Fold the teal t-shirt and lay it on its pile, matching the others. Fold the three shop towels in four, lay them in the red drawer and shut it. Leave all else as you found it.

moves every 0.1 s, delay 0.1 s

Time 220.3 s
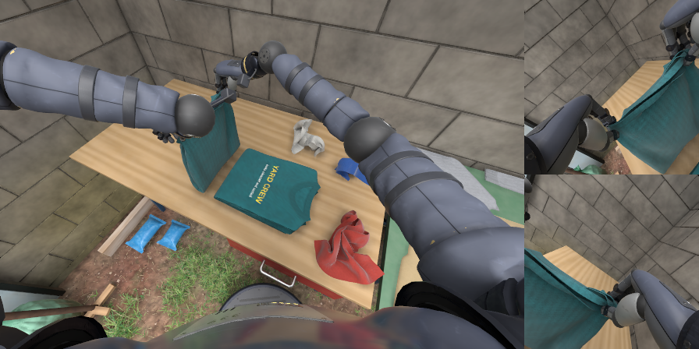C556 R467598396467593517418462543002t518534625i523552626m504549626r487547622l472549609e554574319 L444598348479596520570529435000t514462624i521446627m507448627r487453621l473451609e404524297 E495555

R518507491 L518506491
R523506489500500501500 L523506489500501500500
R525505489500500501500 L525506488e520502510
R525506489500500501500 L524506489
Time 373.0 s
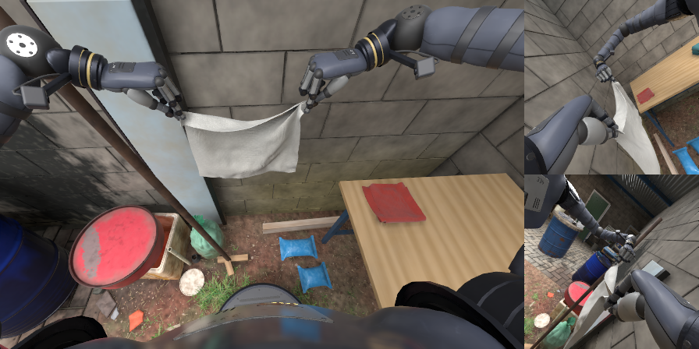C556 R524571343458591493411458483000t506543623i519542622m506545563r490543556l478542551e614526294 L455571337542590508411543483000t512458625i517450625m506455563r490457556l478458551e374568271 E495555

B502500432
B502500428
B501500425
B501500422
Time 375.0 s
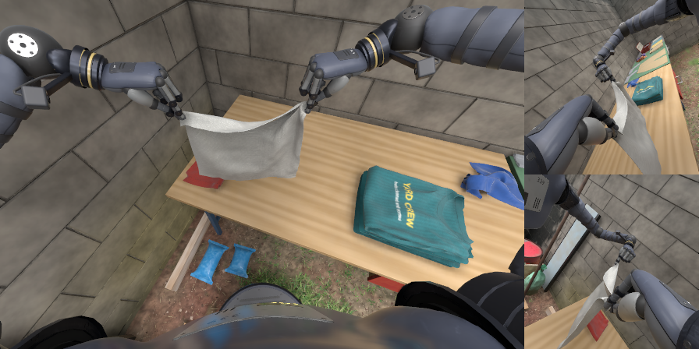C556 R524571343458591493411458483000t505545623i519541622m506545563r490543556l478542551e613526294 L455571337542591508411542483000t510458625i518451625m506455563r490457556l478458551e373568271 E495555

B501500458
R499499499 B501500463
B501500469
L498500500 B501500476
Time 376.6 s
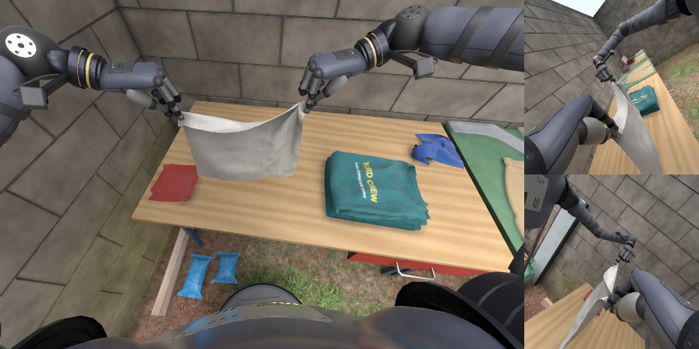C556 R524571343458591493411458483000t505545623i519541622m506545563r490543556l478542551e613526294 L454571337542590508411543483000t510458625i518451625m506455563r490457556l478458551e373568270 E495555

hold
hold
hold
hold
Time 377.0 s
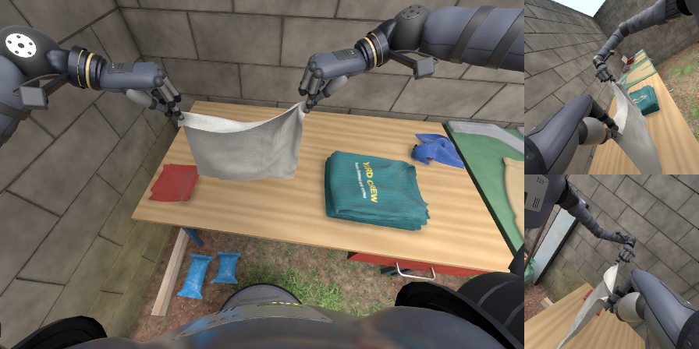C556 R524571343458591493411458483000t505545623i519541622m506545563r490543556l478542551e613526294 L454571337542590508411543483000t510458625i518451625m506455563r490457556l478458551e373568270 E495555

hold
hold
hold
hold
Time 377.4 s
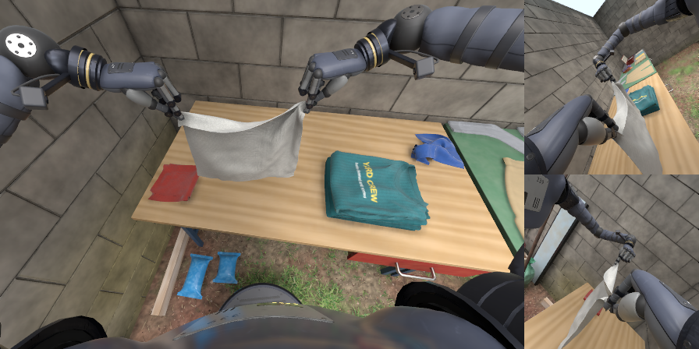C556 R524571343458591493411458483000t505545623i519541622m506545563r490543556l478542551e613526294 L454571337542590508411543483000t510458625i518451625m506455563r490457556l478458551e373568270 E495555

hold
R496503491500501500500 L497503496500501500500
R492507480500502499500 L493507491500502501500
R489512471500503498500 L489512488500503502500
R487516467500504498500 L487516487500503502500
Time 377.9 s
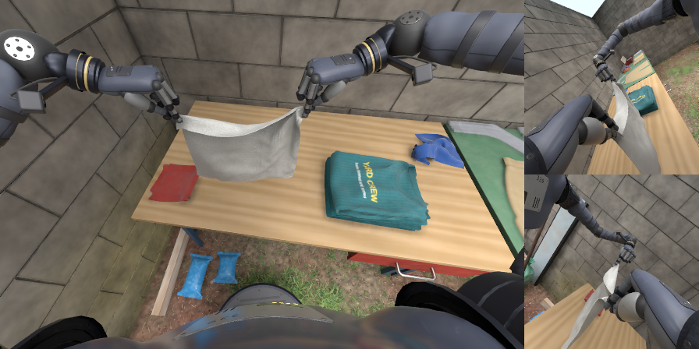C556 R522573339459591493410458485000t505545623i519541622m506545563r490543556l478542551e615526292 L453573335541591508411542485000t510458625i518451625m506455563r490457556l478458551e372568268 E495555

R487518468500505498500e511507490 L488518489499504502500
R489519473500505498500 L489519492499504502500
R491519479500505498500 L491520495499504502500
R492520483500504498500e503503498 L492520497500504503500
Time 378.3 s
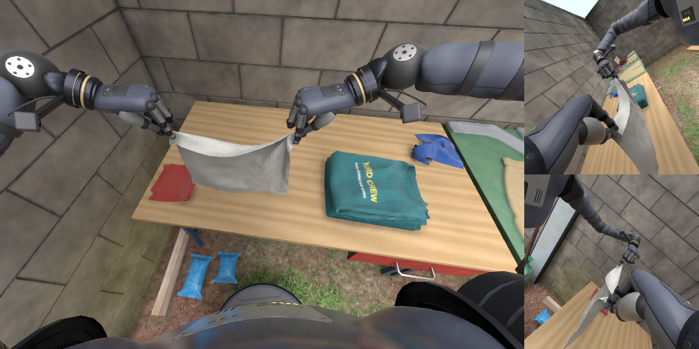C555 R517581326462592496408461491000t505545623i519541622m506545563r490543556l478542551e619528288 L448581330539592505409539489000t510458625i518451625m506455563r490457556l478458551e370570263 E495555

R493521486500504498500e501507501 L493521499500504503500
R494521490500505498500e499506503 L494521500499504502500
R496521495500504498500 L496522500499503502500
R497523499500503498500 L497523502500502503500
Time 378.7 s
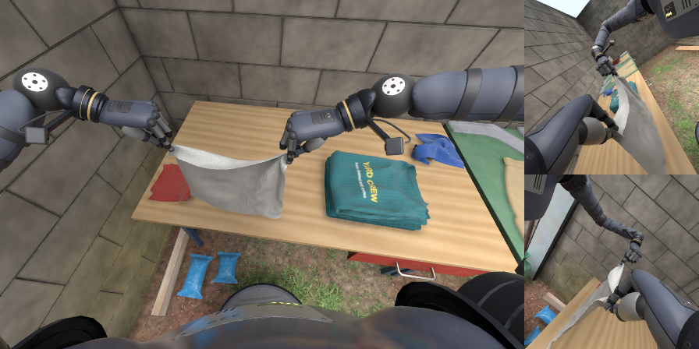C556 R514590320464593499407464498000t505545623i519541622m506545563r490543556l478542551e619529288 L444590329536593502407536495000t509458625i518452625m506455563r490457556l478458551e370572262 E495555

R499525505500502498500 L499524507
R501525511500501498500 L501525512500499502500
R503526517500500498500 L503526516500498502500
R504526519500500498500 L503526519500498502500e508507511
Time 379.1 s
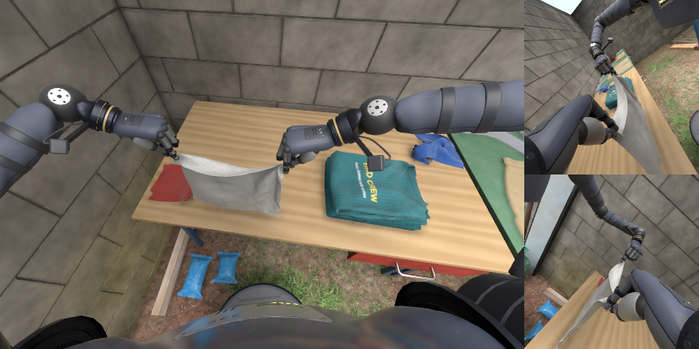C555 R513600322467594500406467501000t505545623i519541622m506545563r490543556l478542551e617532292 L444600332533594501406533496000t509458625i518452625m506455563r490457556l478458551e372575264 E495555

R504525519 L503525520501498502500
R503523519501500499500 L503522519502498502500t507480493i503517492
R503522519501500498500t511515495i501491495 L503522518503497502500t507481494i502515493
R503521519500500498500t511514496i501492496 L503522519503497502500
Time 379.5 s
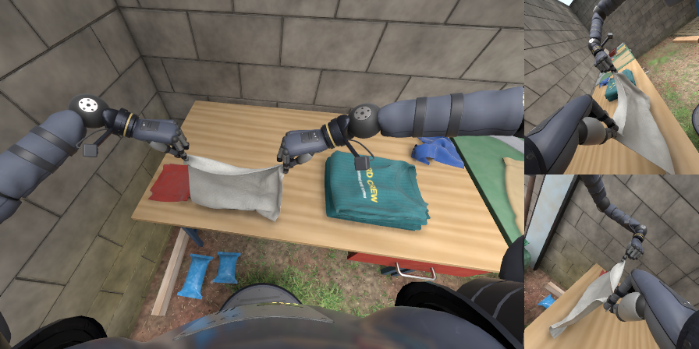C556 R515612330469595500405469500000t505545623i519541622m506545563r490543556l478542551e614539297 L445611340530595503405530494000t509458625i517452625m506455563r490457556l478458551e376579269 E495555

R503521520500500498500 L503522520503498502500
R504522522 L503521521503497502500
R504521523500500499500 L504520522503497502500
R504520523500500498500t511514495i501491495 L504520522503498502500
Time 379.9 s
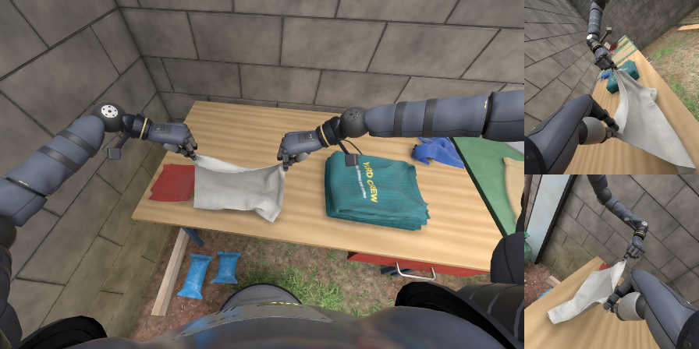C556 R516621340472596500404472500000t505546622i519540622m506545563r490543556l478542551e610545302 L446621350527596508404528491000t510457625i519451625m506455563r490457556l478458551e381583274 E495555

R503518523t511512496i501493496 L503519523504498502500
R503518524501500499500 L503518523504497502500
R503517524500501498500 L504516524503497502500
R503515524500501498500t510512496i501494497 L504515524503497502500e516501516
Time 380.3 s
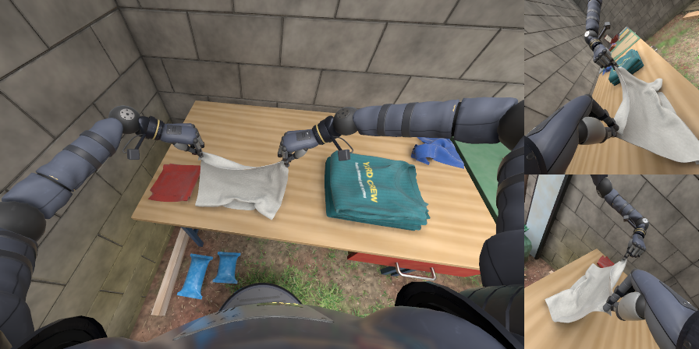C556 R518630350474597500403474500000t507550621i519537620m506545562r490543556l478542551e605552306 L447630360524596514404526489000t510457625i519451625m506455563r490457556l478458551e388587280 E495555

R504514525501500498500t510510497i501496498 L504514525504496503500t507481493i502517492
R504512526500500498500 L504512525504495503500t506482494i501516493
R503509524500500498500t509508498i500497499 L504509523504495503500t507481493i502518492
R503508521500500498500 L504507521504496503500t508482494i503516493
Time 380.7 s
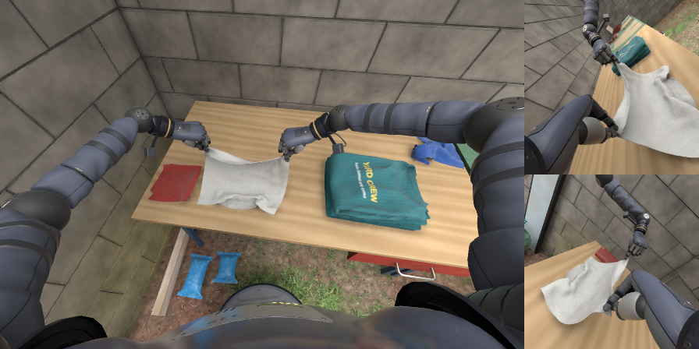C556 R520636361477597500403477500000t507551621i519536620m506545563r490543556l478542551e597557311 L449636371520596519404523484000t509457625i517451625m506455563r490457556l478458551e396588286 E495555

R502506516501500498500 L503505516503497502500t507481494i502517493
R501503511 L502503510502497501500
R501501505 L501501505t508480494
hold
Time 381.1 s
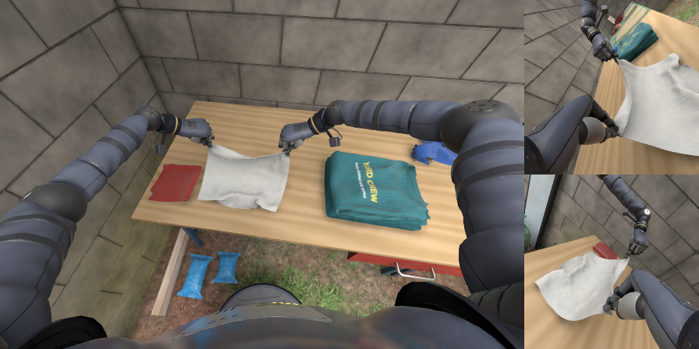C556 R521639369479598500402479500000t507551621i519536620m506546563r490543556l478542551e592560314 L450639379516596524404521480000t509457625i518453624m506455563r490457556l478458551e401588290 E495555

hold
hold
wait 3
L501500500
hold
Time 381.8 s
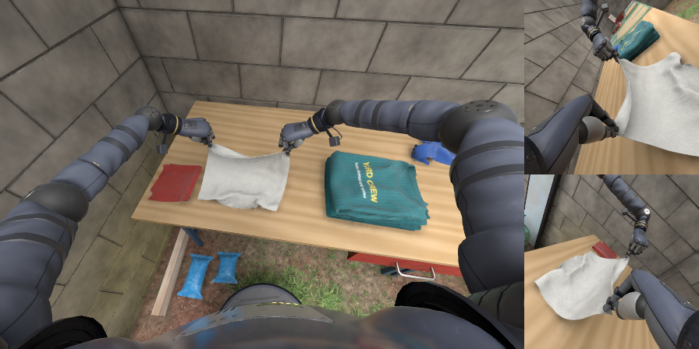C556 R521639369479598500402479500000t507551621i519536620m506546563r490543556l478542551e592560314 L450639379516596524404521480000t508457625i518454624m506454563r490457556l478458551e401588290 E495555

hold
hold
hold
R501501503 L500501503501499500500
R501503507502500500500 L501503506503499501500
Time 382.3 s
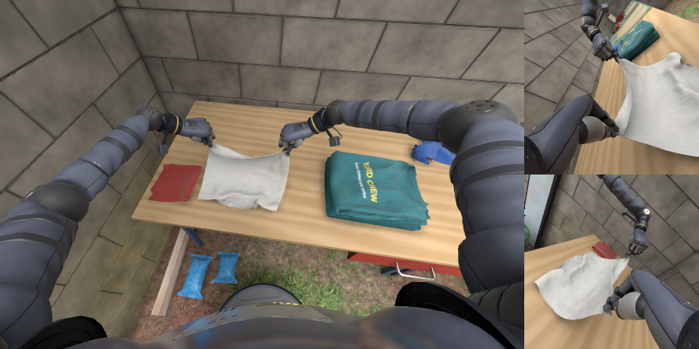C556 R521639369479598500402479500000t507551621i519536620m506546563r490543556l478542551e592560314 L450639380516596525404521480000t508457625i518454624m506454563r490457556l478458551e401588290 E495555

R502505510503501500500 L501505510504498501500
R503507512503501500500 L501507513504497501500
R503508514504501500500 L502507513505497501500
R503507514504501500500 L502507513505497502500
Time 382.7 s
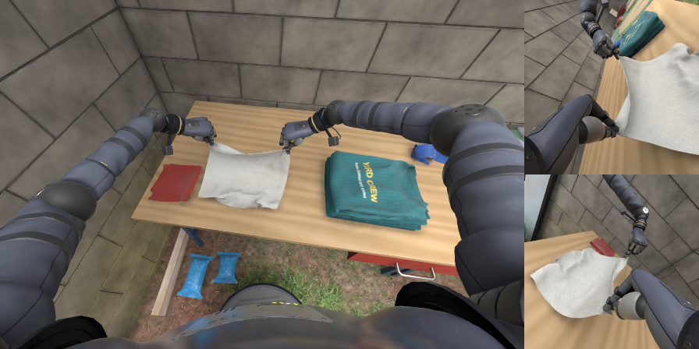C556 R522642374479598505402479500000t507551621i519536620m506546563r490543556l478542551e590563314 L451642384513594530405521478000t508457625i518454624m506454563r490457556l478458551e404589291 E495555

R503507513504501500500 L502507514505496502500
R503507513505501500500 L501507514506496501500
R503506514505501500500 L502507513506497501500
R503507513504501500500 L502507513505497501500
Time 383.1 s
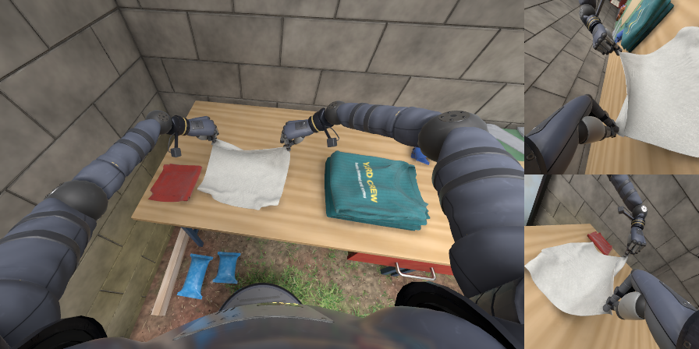C556 R523645381479597511402479500000t507551621i519536620m506546563r490543556l478542551e586567315 L451645391510592539406521474000t508456625i518454624m506454563r490457556l478458551e408591293 E495555

R502506512503501500500 L502507512504497501500
R502505510503501500500 L501506511504497501500
R502504508503500499500 L501504508504498501500
R502503506502500499500 L500502505
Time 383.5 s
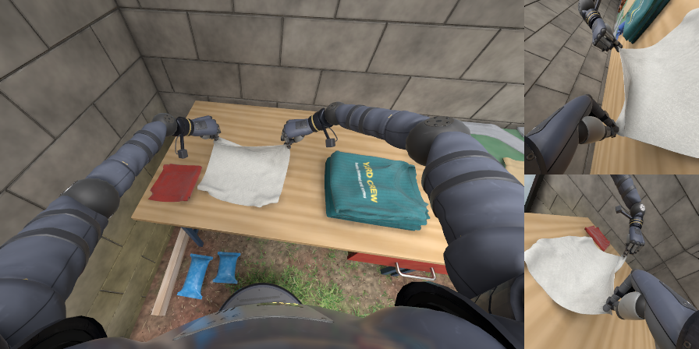C556 R524647386479596516402479501000t507551621i519536620m506546563r490543556l478542551e583570315 L452647396507589545406521472000t508456625i518454624m506454563r490457556l478458551e413592295 E495555

L500501502501500501500
L500500501
hold
hold
hold
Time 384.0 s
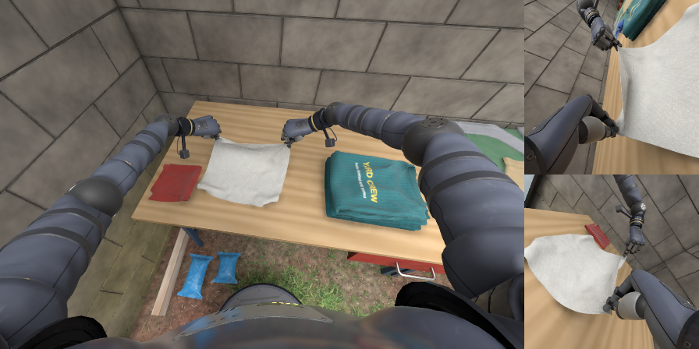C556 R524648387480596517402480500000t507551621i519536620m506546563r490543556l478542551e581571316 L452648397506589546406521472000t508456625i518454624m506454563r490457556l478458551e415592295 E495555

R499494496499500501500 L499494496499501499500
R498487492498500501500 L498487491497502498500
R498480487497499501500 L498480486496503498500e479492495
R497475483496499501500 L498475483495504498500
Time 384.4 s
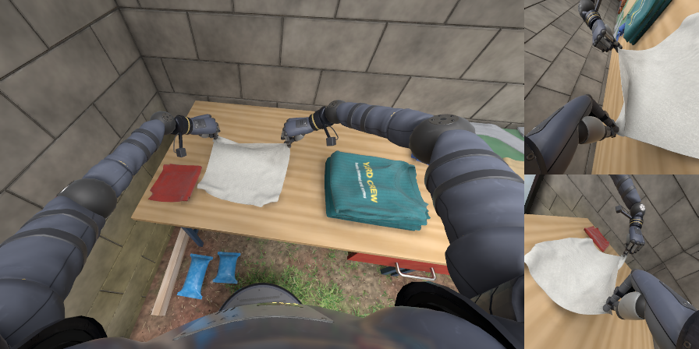C556 R524644384479597515402479500000t507551621i519536620m506546563r490543556l478542551e584569315 L452644395508590543406521473000t508456625i518454624m506454563r490457556l478458551e412591294 E495555

R497474481495499502500 L497473481494505497500t508479493i502515493
R497474480495498502500 L497474481494505497500t508481494i502513494
R497475480495498501500 L497474481494505497500t509477492i503516492
R496475481495499501500 L497475480494505497500t509479493i503514493
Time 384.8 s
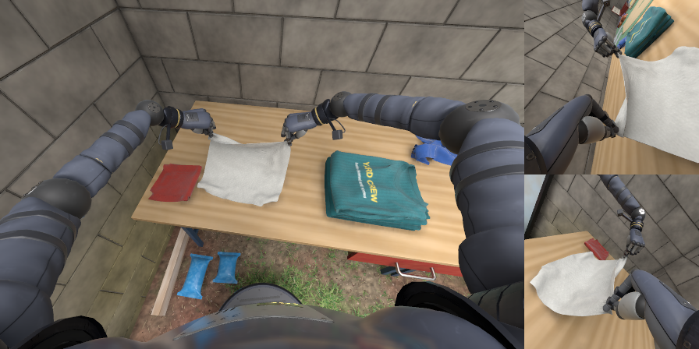C556 R522633376477597508403477500000t507551621i519536620m506546563r490543556l478542551e592560314 L451633386514593535405523478000t507456625i518455624m506454563r490457556l478458551e402587292 E495555

R496476480495499502500 L497475480494505497500t509477492i503516492
R496476479495499502500 L497476479494505497500t510475491i503517491
R497476479496499502500 L497476479495505497500t510479493i503514493
R497475478497499502500e512481492 L497476479496504497500t510481493i502512494e484490492
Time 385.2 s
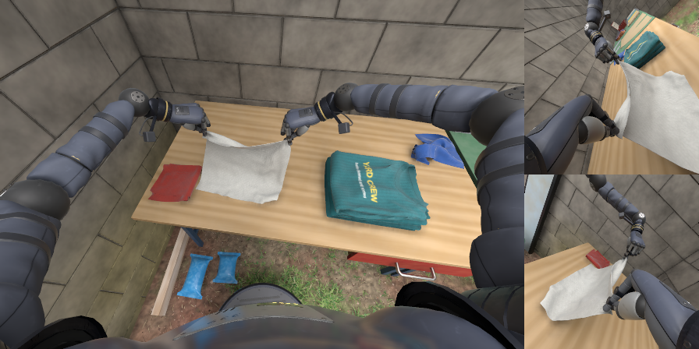C556 R521622367474597501403474500000t507551621i519536620m506546563r490543556l478542551e598552311 L450622377521594526405525483000t507454624i519458623m506454563r490457556l478458551e396584289 E495555

R497475477497499502500 L497474478496504497500t510483494i502510495
R496473477 L496473477495504498500
R496473477498499502500 L496473477495504498500t510482494i502511494
R497473477498499502500 L496473477496505497500
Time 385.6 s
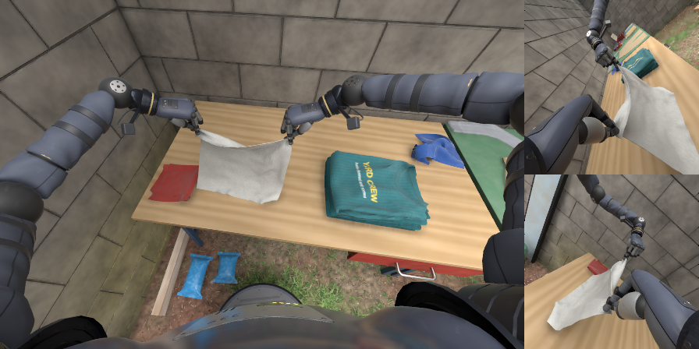C556 R519611357472596498404472500000t507551621i519536620m506546563r490543556l478542551e604544307 L448610367525595518405528487000t507454624i518458622m506454562r490457556l478458551e389580285 E495555

R497475476498500502500 L496474477496505497500
R497475476498500502500 L497475477496504498500t510478492i502513493
R497478475498499502500 L497478476496504498500t509484495i501509496
R496480474498499502500 L496481475496504498500t509485495
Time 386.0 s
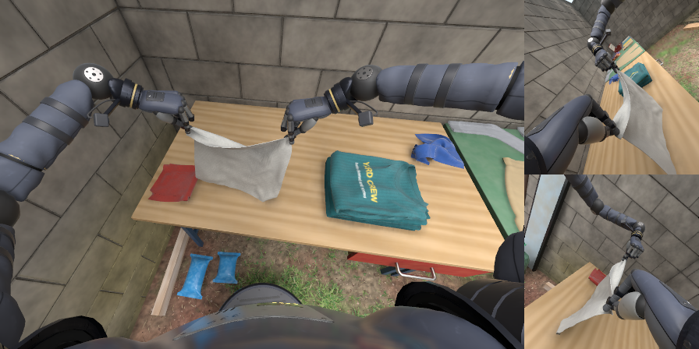C556 R518599346469595495405469500000t507551621i519536620m506546563r490543556l478542551e610538301 L447599356529595511405530492000t507452623i519461621m506454562r490457556l478458551e383576281 E495555

R496484474497499502500 L496485474495504498500e489493489
R496488474 L496488474495504498500e489494488
R496494474497499501500 L495493474496504498500e489496486
R496497473496499501500 L495497473496504498500
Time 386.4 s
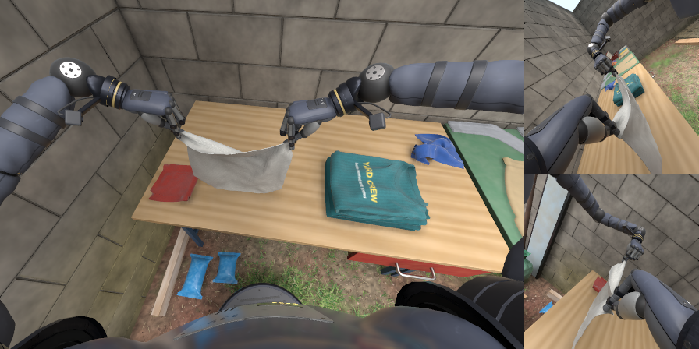C556 R516593334467594492406467500000t507551621i519536620m506546563r490543556l478542551e614534296 L445593344533594503406533496000t507451623i519460622m506454562r490457556l478458551e378574275 E495555

R496498472494499501500 L496499472496503499500
R496500471493499500500 L496500471496502500500
R496500471493499499500 L496500471496501501500
R495500470494499499500 L496500470495501501500
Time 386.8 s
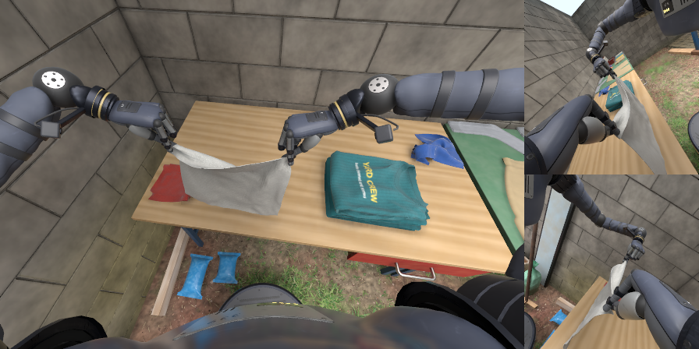C556 R514593321467593483406467502000t507551621i519536620m506546563r490543556l478542551e617534293 L443593332534594497406533497000t507451623i519460622m506454562r490457556l478458551e373573268 E495555

R495500469493499500500 L496500469495502501500
R495500469493499500500 L495500468496502501500
R495500469494499499500 L495500468496501500500
R496500468494498499500 L495500468496501500500
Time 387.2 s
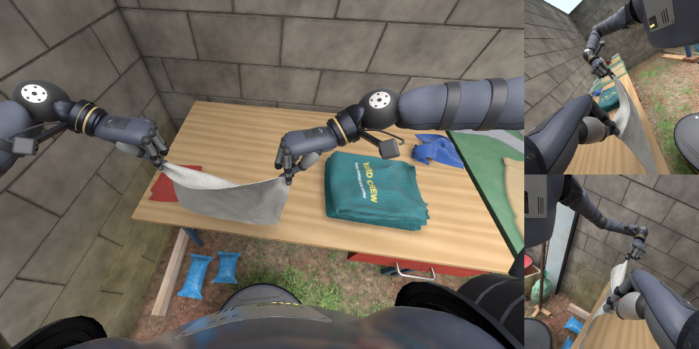C556 R512593307468591474405468504000t507551621i519536620m506546563r490543556l478542551e618532291 L441593318532594490405532497000t507451623i519460622m506454562r490457556l478458551e368571258 E495555

R496500470494499500500 L496500470496501501500e490487477
R496500474494499500500 L497499474497501501500
R497500481496499500500 L497500480497501500500
R498500487497500500500 L498500487
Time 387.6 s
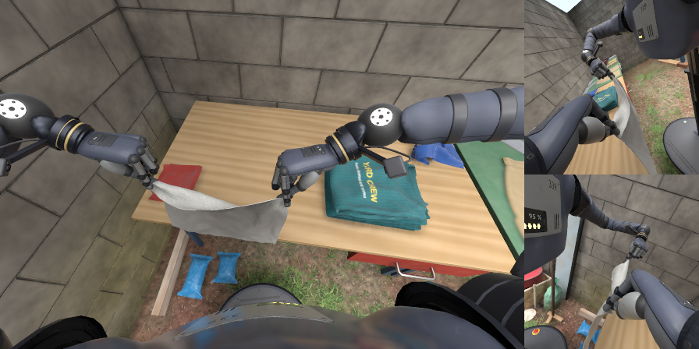C555 R510593295469589466405469505000t507551621i519536620m506546563r490543556l478542551e618532290 L440593305531594485405531497000t507451623i519460622m506454562r490457556l478458551e364566248 E495555

R499500493 L499500494499501500500
hold
hold
hold
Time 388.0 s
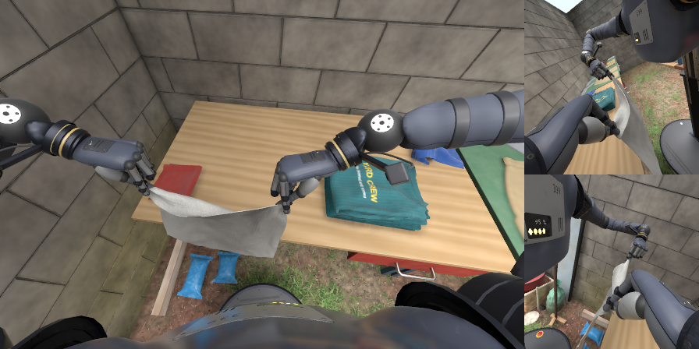C556 R510593292469588464405469506000t507551621i519536620m506546563r490543556l478542551e618531290 L439593302531594484405531497000t507451623i519460622m506454562r490457556l478458551e363564245 E495555

hold
R500500500
hold
hold
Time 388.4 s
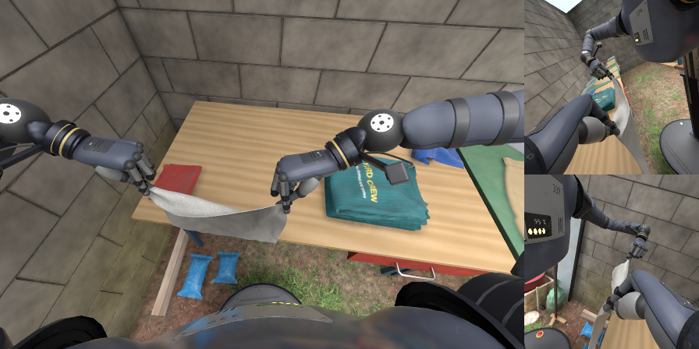C556 R510593292469588464405469506000t507551621i519536620m506546563r490543556l478542551e618531290 L439593302531594484405531497000t507451623i519460622m506454562r490457556l478458551e363564245 E495555

hold
hold
R500509498500500499500 L500508498
R500519497 L499518497500500501500
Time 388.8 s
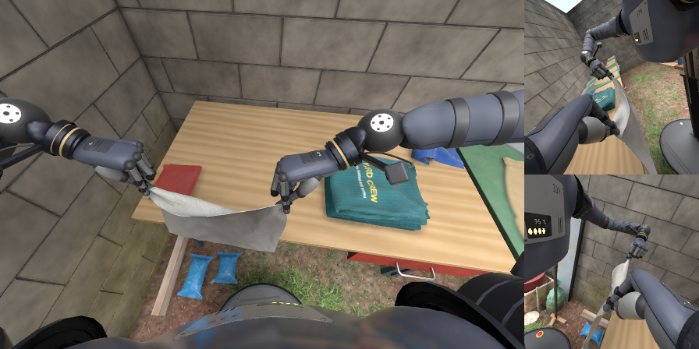C556 R510593292469588464405469506000t507551621i519536620m506546563r490543556l478542551e618531290 L439593302531594484405531497000t507451623i519460622m506454562r490457556l478458551e363564245 E495555

R500528497500500499500 L499528497
R500533497500500498500 L499534497500500501500
R500534497 L499535497500500502500
R500532498500500498500 L500532498500500502500
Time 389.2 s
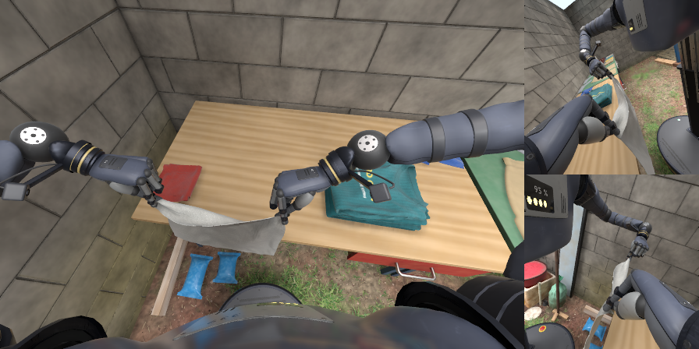C556 R510606291471589464404471505000t507551621i519536620m506546563r490543556l478542551e616536294 L439606301529594483404529497000t507451623i519460622m506454562r490457556l478458551e363566243 E495555

R500527499 L500527499500500502500
R500522499501500499500 L500522499
R500517500501500499500 L501516500501500501500
R500511502502500498500 L501511502502499502500
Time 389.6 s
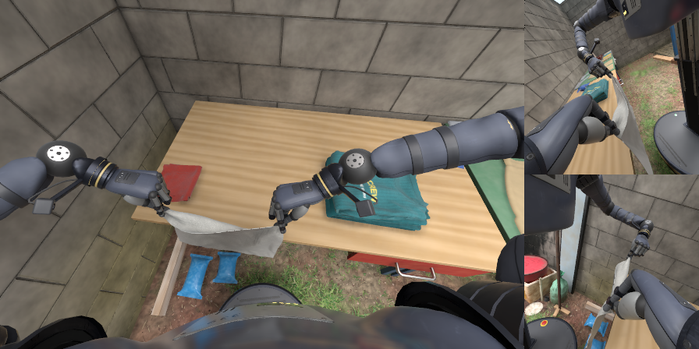C556 R510618290473589464404473505000t507551621i519536620m506546563r490543556l478542551e613542298 L439618300527595483404527497000t507451623i519460622m506454562r490457556l478458551e364570243 E495555

R501507508504500499500 L501507508502499501500
R503504516506501500500 L502505516503499500500
R504503524506501500500 L504503525504499500500e506508517
R505503531506501499500 L504502531504499501500
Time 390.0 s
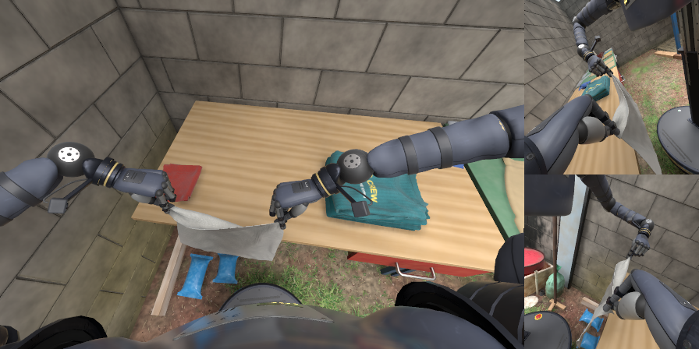C555 R511621296474592470404474504000t507551621i519536620m506546563r490543556l478542551e613542300 L440621306526596487404526497000t507451623i519460622m506454562r490457556l478458551e365573246 E495555

R506503534506501499500 L505502534504499500500
R506502535507500500500 L505503535504499500500
R505503534506500500500 L504504534504499501500
R505504531506501500500 L505504532503499500500
